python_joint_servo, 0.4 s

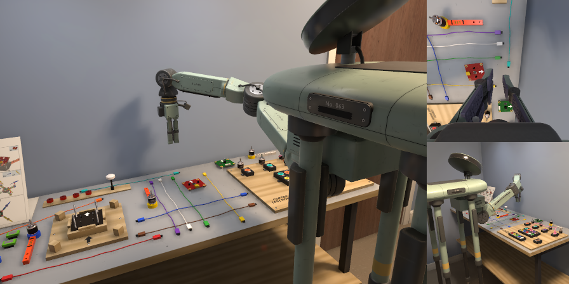R joints 8 118 -97 57 -64 99 142, 800 244 185, 1 0 -100, 100 -2 1, 19. Torso joints 593. Base. Camera -332 513 539, 88 -35 -31, -38 -92 -5
arm.servo_j([0.135, 2.056, -1.685, 1.003, -1.109, 1.727, 2.473])
arm.gripper.move(0.019)
torso.move(0.593)
base.move(0.000, 0.000, 0.000)

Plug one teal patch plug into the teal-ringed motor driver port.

arm.servo_j([0.127, 2.027, -1.702, 0.999, -1.127, 1.700, 2.467])
